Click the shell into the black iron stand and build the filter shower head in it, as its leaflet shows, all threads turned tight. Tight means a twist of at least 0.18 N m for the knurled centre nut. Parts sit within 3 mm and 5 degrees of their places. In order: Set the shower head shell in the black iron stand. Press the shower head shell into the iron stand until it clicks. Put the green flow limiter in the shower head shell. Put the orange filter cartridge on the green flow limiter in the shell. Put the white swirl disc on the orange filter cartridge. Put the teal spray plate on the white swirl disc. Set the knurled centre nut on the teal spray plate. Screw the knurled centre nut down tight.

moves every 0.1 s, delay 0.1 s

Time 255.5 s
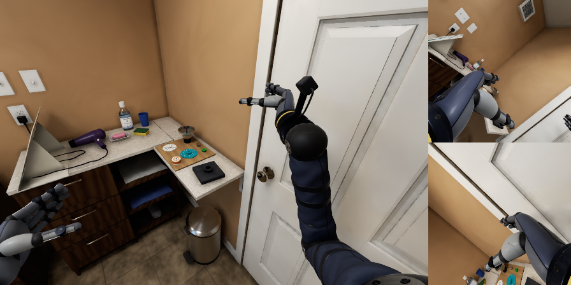C530 R532535379434498575574482565096t515488623i521606624m504606625r487607622l472604602e570617316 L423577315571489569570518431096t515512623i521394624m504394625r487393622l472396602e404628196 E471530

hold
E509501
E531504
E563508
E596512
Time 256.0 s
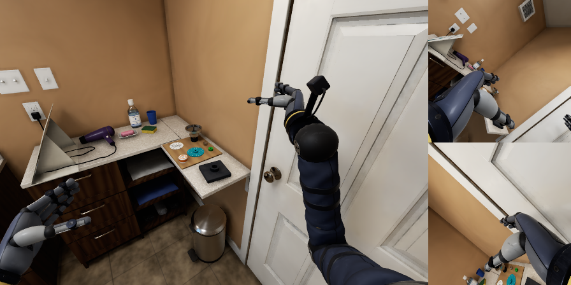C531 R549534375443498582581482556096t515488623i521606624m504606625r487607622l472604602e579617308 L433577324578489561562518424096t515512623i521394624m504394625r487393622l472396602e401628207 E478531

E623515
E639517
E641518
E631517
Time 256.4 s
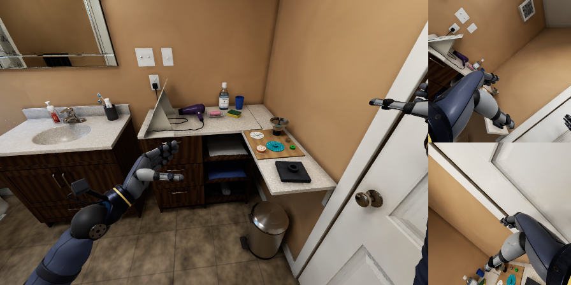C534 R611533337487498599598482512096t515488623i521606624m504606625r487607622l472604602e607615263 L485576345598489518519518404096t515512623i521394624m504394625r487393622l472396602e402627257 E505534

E608514
E575509
hold
hold
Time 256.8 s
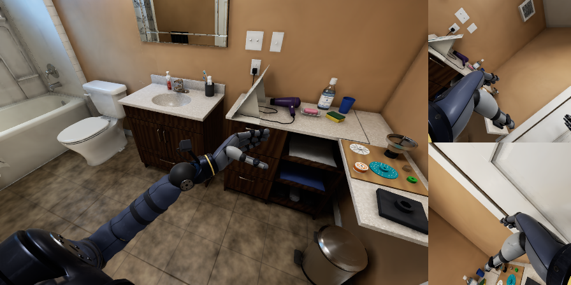C538 R647532277533498594593482467096t515488623i521606624m504606625r487607622l472604602e611614213 L538575340595489472474518405096t515512623i521394624m504394625r487393622l472396602e425626299 E532538

hold
hold
hold
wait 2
B502500502
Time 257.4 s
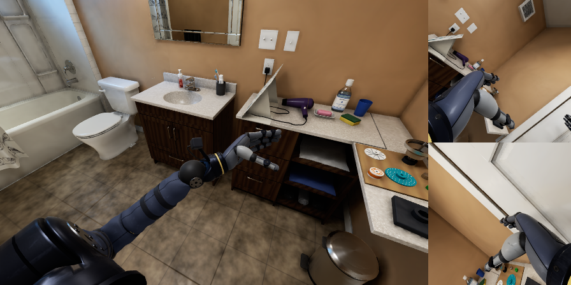C538 R648532274535498594592482465096t515488623i521606624m504606625r487607622l472604602e611614210 L540575340595489470472518406096t515512623i521394624m504394625r487393622l472396602e426626300 E533538

B507500508
B515500517
B525501527
R501501505 B533501537
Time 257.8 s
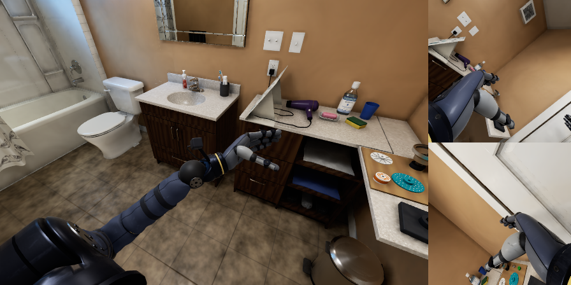C538 R648532274535498594592482465096t515488623i521606624m504606625r487607622l472604602e611614212 L541574340595489470472518406096t515512623i521394624m504394625r487393622l472396602e427626301 E533538

L500502504 B541502544
B548502551
B554503558
R500501503 B559503564
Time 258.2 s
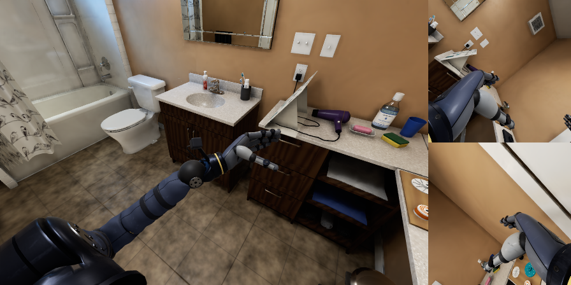C538 R648532274535498594592483465096t515488623i521606624m504606625r487607622l472604602e611614211 L540574340595489470472518406096t515512623i521394624m504394625r487393622l472396602e426626301 E533538

B563504569
L499501502 B566505573
B568505575
L498500501 B570505573
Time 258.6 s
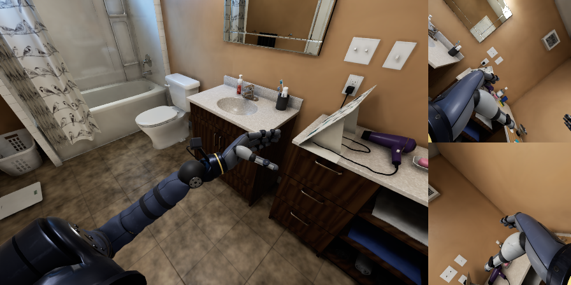C538 R648532274535498594592483465096t515488623i521606624m504606625r487607622l472604602e610614211 L540575340595490470472518406096t515512623i521394624m504394625r487393622l472396602e425625300 E533538

B569505574
B568505573
R498499500 B565505570
B562504566
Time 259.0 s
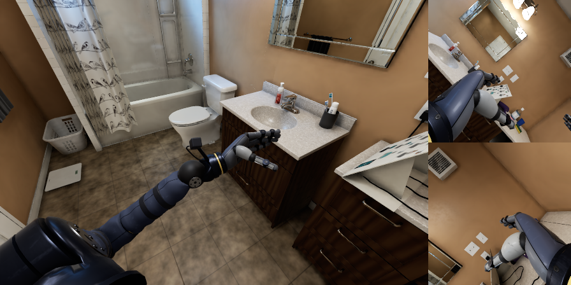C538 R648532274535498594592483465096t515488623i521606624m504606625r487607622l472604602e610614211 L540575340595490470472518406096t515512623i521394624m504394625r487393622l472396602e425625300 E533538

B557504560
B551503554
B544503548
B537502540
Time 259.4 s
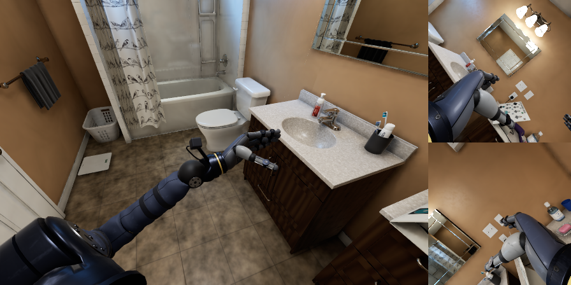C538 R648532274535498594592483465096t515488623i521606624m504606625r487607622l472604602e610614210 L540575340595489470472518406096t515512623i521394624m504394625r487393622l472396602e425625300 E533538

R498498497 L499499498 B530502531
B522501521
R500499496 B512501512
L501498497
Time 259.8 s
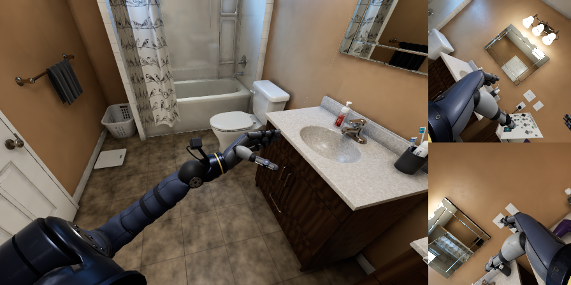C538 R648532274535498594592482465096t515488623i521606624m504606625r487607622l472604602e610614210 L540575339595489470472518406096t515512623i521394624m504394625r487393622l472396602e426625299 E533538

hold
hold
hold
hold
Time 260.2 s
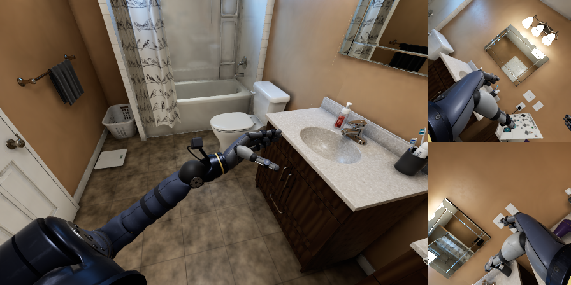C538 R648532274535498594592482465096t515488623i521606624m504606625r487607622l472604602e611614211 L541574340595489470472518406096t515512623i521394624m504394625r487393622l472396602e427626301 E533538

hold
hold
hold
hold
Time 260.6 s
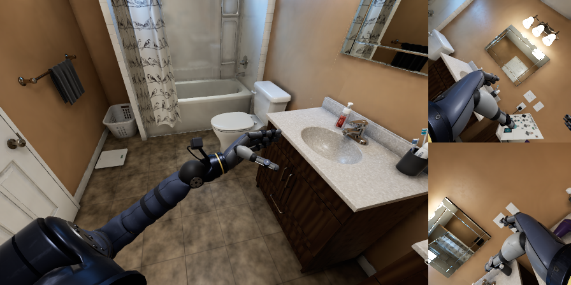C538 R648532274535498594592482465096t515488623i521606624m504606625r487607622l472604602e611614211 L541574340595489470472518406096t515512623i521394624m504394625r487393622l472396602e427626301 E533538

hold
hold
B500500497
B501500492
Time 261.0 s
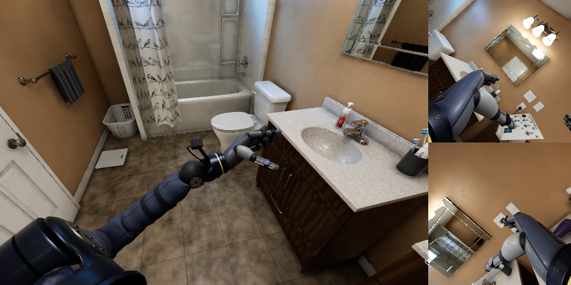C538 R648532274535498594592482465096t515488623i521606624m504606625r487607622l472604602e611614211 L541575340595489470472518406096t515512623i521394624m504394625r487393622l472396602e427626300 E533538

B501500486
B501500481
B502500477
B502500473
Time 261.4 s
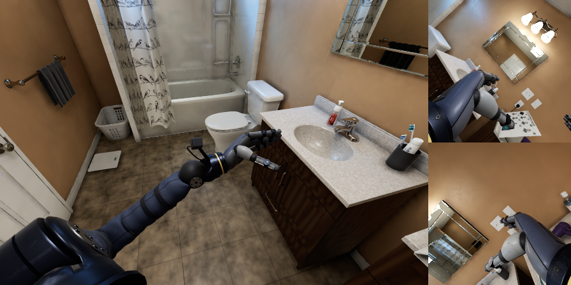C538 R648532274535498594592482465096t515488623i521606624m504606625r487607622l472604602e611614211 L541574340595489470472518406096t515512623i521394624m504394625r487393622l472396602e427626300 E533538

R500500499 L501500500 B502500467
B503500463
B504500459
R501500500 B504500455
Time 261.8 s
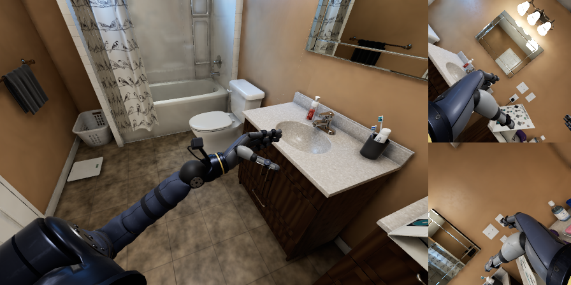C538 R648532273535498594592482465096t515488623i521606624m504606625r487607622l472604602e611614210 L541574340595489470472518406096t515512623i521394624m504394625r487393622l472396602e427626300 E533538

B504500450
B504500447
B504500443
R500500499 B505500439
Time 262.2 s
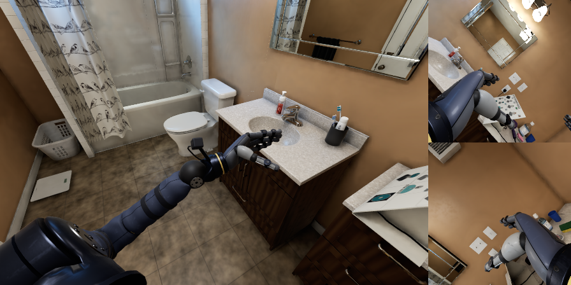C538 R648532273535498594592482465096t515488623i521606624m504606625r487607622l472604602e611614210 L541575340595489470472518406096t515512623i521394624m504394625r487393622l472396602e427626300 E533538

R500500499 B505500436
L501500500 B505500432
B506500429
B506500426
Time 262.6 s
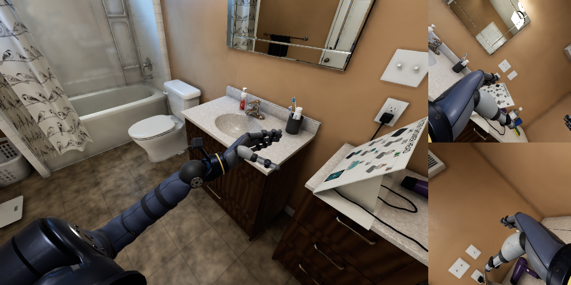C538 R648532273535498594592482465096t515488623i521606624m504606625r487607622l472604602e611614213 L541575340595489470472518406096t515512623i521394624m504394625r487393622l472396602e425626298 E533538

B506500423
R500500499 B506500421
B507500419
L500500499 B507500416
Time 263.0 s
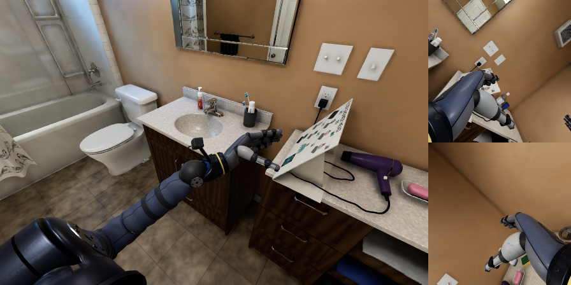C538 R649532273535498594592482465096t515488623i521606624m504606625r487607622l472604602e611614210 L541574340595489470472518406096t515512623i521394624m504394625r487393622l472396602e427626300 E533538

B507500414
B507500413
B507500413
B507500411
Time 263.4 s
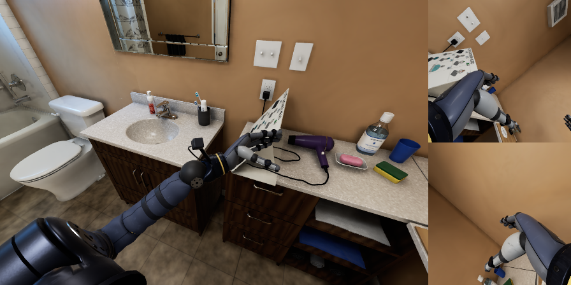C538 R649532273535498594592482465096t515488623i521606624m504606625r487607622l472604602e611614210 L541575339595489470472518406096t515512623i521394624m504394625r487393622l472396602e427626300 E533538

B507500411
B507500411
B507500411
B507500411
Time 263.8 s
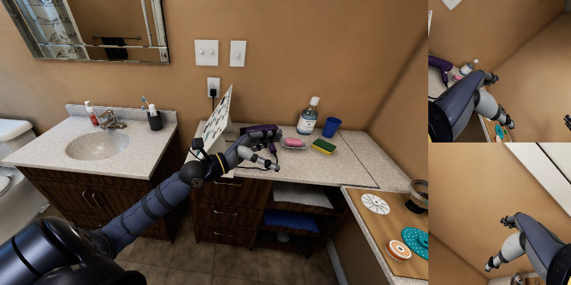C538 R649532273535498594592482465096t515488623i521606624m504606625r487607622l472604602e611614210 L541575339595489470472518406096t515512623i521394624m504394625r487393622l472396602e427626300 E533538

B507500412
B507500413
B507500414
B507500415
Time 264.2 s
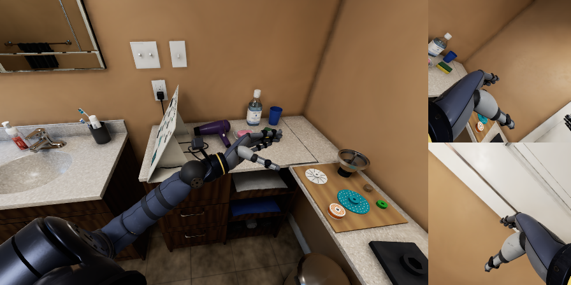C538 R649532273535498594592482465096t515488623i521606624m504606625r487607622l472604602e611614210 L541575339595489470472518406096t515512623i521394624m504394625r487393622l472396602e427626300 E533538

B507500417
B507500419
B506500422
B506500424
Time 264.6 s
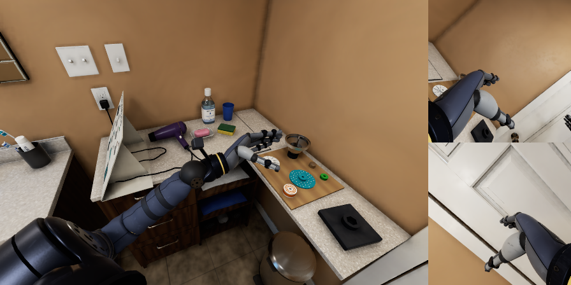C538 R648532273535498594592482465096t515488623i521606624m504606625r487607622l472604602e611614210 L541575339595489470472518406096t515512623i521394624m504394625r487393622l472396602e427626300 E533538

B506500428
B506500430
B505500434
B505500437
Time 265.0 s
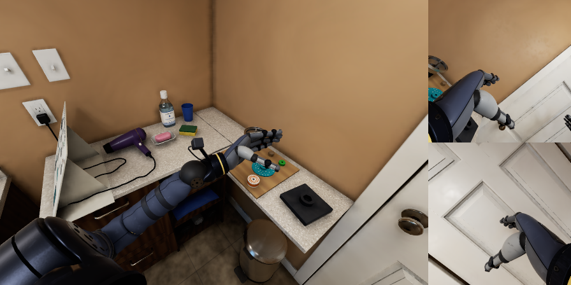C538 R648532273535498594592482465096t515488623i521606624m504606625r487607622l472604602e611614210 L541575339595489470472518406096t515512623i521394624m504394625r487393622l472396602e427626300 E533538

B505500441
L499499500 B505500445
R500500501 B505500449
B504500454
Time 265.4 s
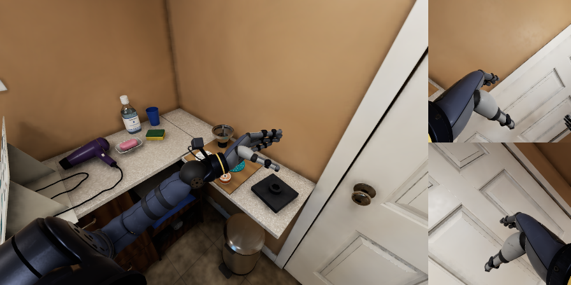C538 R649532273535498594592482465096t515488623i521606624m504606625r487607622l472604602e611614210 L541574339595489470472518406096t515512623i521394624m504394625r487393622l472396602e427626300 E533538

B503500458
R499499500 B503501463
L499500500 B503501467
B503501472
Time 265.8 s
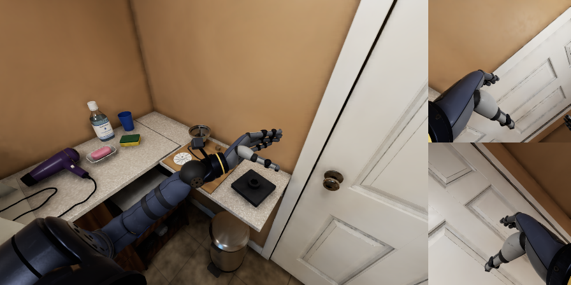C538 R648532273535498594592482465096t515488623i521606624m504606625r487607622l472604602e611614212 L541574340595489470472518406096t515512623i521394624m504394625r487393622l472396602e426626300 E533538

B502501477
L499500500 B502501482
R499500501 B501501487
R499500501 B501501491
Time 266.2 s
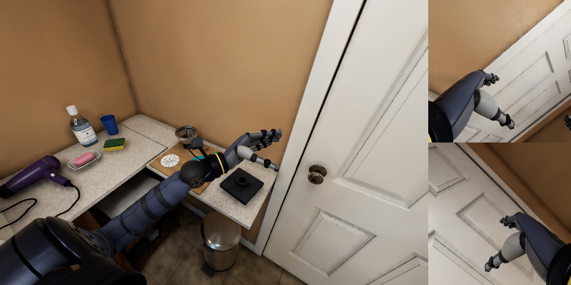C538 R648532274535498594592482465096t515488623i521606624m504606625r487607622l472604602e611614211 L541574340595489470472518406096t515512623i521394624m504394625r487393622l472396602e427626300 E533538

L499500500
hold
hold
hold
B500500500
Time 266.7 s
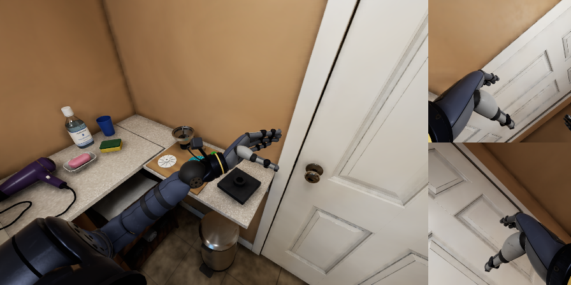C538 R648532274535498594592482465096t515488623i521606624m504606625r487607622l472604602e611614211 L541574340595489470472518406096t515512623i521394624m504394625r487393622l472396602e427626300 E533538

Li501500500r500505501
Lm501500500r500528499l501515506
Li502500500m502500500r501560478l505546502
Lr502558452l507563477
Lr504533448l506546454
